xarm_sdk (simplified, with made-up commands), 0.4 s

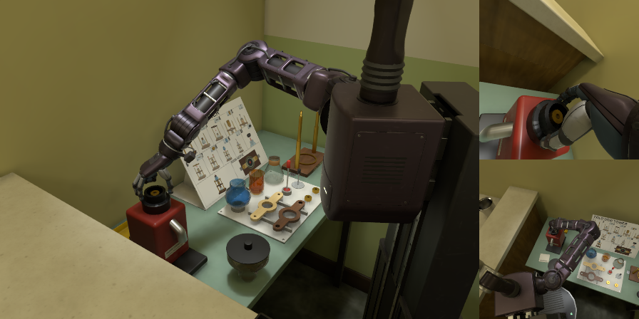R 528 -211 248, 0 0 -100, 93 36 0, 65, tips 12 0 105, 20 78 105, 5 78 106, -9 34 55, -18 33 50. Base. Camera 245 653 860, 6 -86 -50, -100 -6 0
arm.set_servo_cartesian([527.9, -211.3, 247.9, -179.8, -0.1, 111.0])
arm.set_gripper_position(684)
arm.move_thumb(12.3, 0.4, 104.6)
arm.move_index(19.7, 77.7, 105.5)
arm.move_middle(5.4, 78.0, 105.7)
arm.move_ring(-8.6, 33.9, 55.4)
arm.move_little(-18.1, 32.8, 50.3)
base.move(0.0, 0.0, 0.0)

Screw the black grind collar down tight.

arm.set_servo_cartesian([530.0, -211.7, 247.9, -179.9, 0.1, 133.5])
arm.set_gripper_position(682)
arm.move_thumb(12.4, 0.1, 104.6)
arm.move_index(20.4, 77.3, 105.5)
arm.move_middle(5.4, 77.8, 105.7)
arm.move_ring(-8.6, 33.9, 55.6)
arm.move_little(-17.9, 33.0, 49.7)
